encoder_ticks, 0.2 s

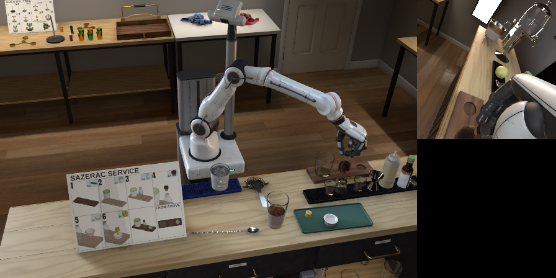R joints -52 21 81 5 52 -45, 433 587 124, 0 0 -100, 28 96 0, 17, tips 21 43 177, 34 80 178, 9 83 178, -15 61 80, -31 59 72. Torso joints 578. Base. Camera 1838 -347 1305, -80 17 -58, 20 98 0
1458,2291,2965,2103,2640,1533,17,21,43,177,34,80,178,9,83,178,-15,61,80,-31,59,72,578,0,0,2048

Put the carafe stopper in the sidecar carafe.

1458,2292,2967,2103,2639,1533,17,21,42,177,34,81,178,9,84,178,-15,61,79,-31,59,73,578,0,0,2048
